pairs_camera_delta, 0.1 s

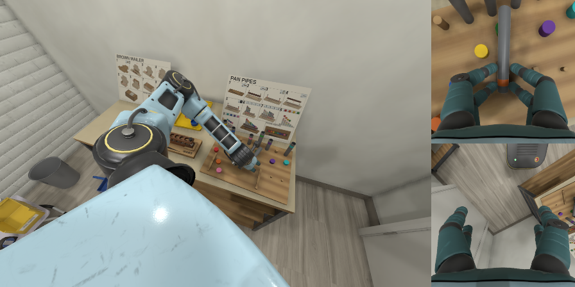R 408 226 147, 0 61 80, -61 -63 48, 112, tips 19 -66 131, 19 66 131, -19 66 131, -19 -66 131. L 164 93 712, 32 24 92, 75 52 -40, 19, tips 19 19 130, 19 -17 129, -19 -17 130, -19 17 129. Base. Head 52 53. Camera 661, 0 -61 -80

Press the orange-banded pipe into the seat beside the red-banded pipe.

R: position x=+0 y=+0 z=+0 | L: position x=+0 y=+1 z=+1 rotation rx=+0.0 ry=+0.2 rz=+0.4 grip=+7 thumb thumb_x=+0 thumb_y=+3 thumb_z=+1 index index_x=+0 index_y=-5 index_z=+2 middle middle_x=+0 middle_y=-5 middle_z=+2 ring ring_x=+0 ring_y=+4 ring_z=+1 | base forward=+0 left=+0 turn_left=+0.0 | head pan=-0.1 tilt=+0.0
